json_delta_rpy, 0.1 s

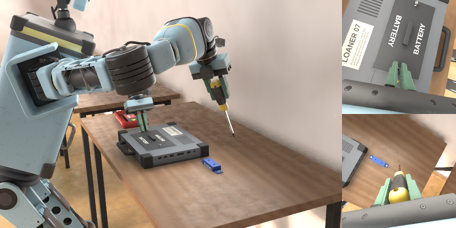R 543 -272 283, 34 12 -93, 78 -60 20, 33. L 356 152 63, 11 -45 -89, -96 -27 1, 8. Base. Camera 172 -1446 584, 18 94 -28, 98 -20 -5

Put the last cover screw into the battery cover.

{"right": {"grip": 0.00}, "left": {"position": {"x": 0.0, "y": 0.0, "z": 0.5}, "grip": 0.00}}
